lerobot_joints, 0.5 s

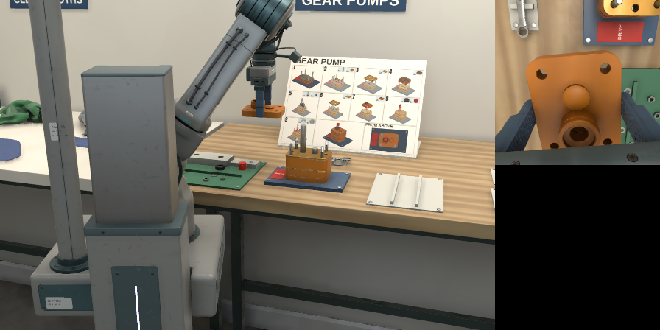R joints -90 -36 -96 103 -37 76 106, 449 -226 160, 0 0 -100, -98 21 0, 84. Torso joints 447. Camera -1068 -212 492, 95 2 -31, 2 -100 -1
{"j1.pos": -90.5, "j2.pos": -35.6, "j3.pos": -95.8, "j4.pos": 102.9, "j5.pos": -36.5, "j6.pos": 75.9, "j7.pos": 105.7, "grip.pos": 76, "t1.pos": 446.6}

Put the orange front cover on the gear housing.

{"j1.pos": -70.4, "j2.pos": -36.3, "j3.pos": -90.4, "j4.pos": 104.4, "j5.pos": -37.4, "j6.pos": 78.3, "j7.pos": 95.2, "grip.pos": 67, "t1.pos": 447.3}
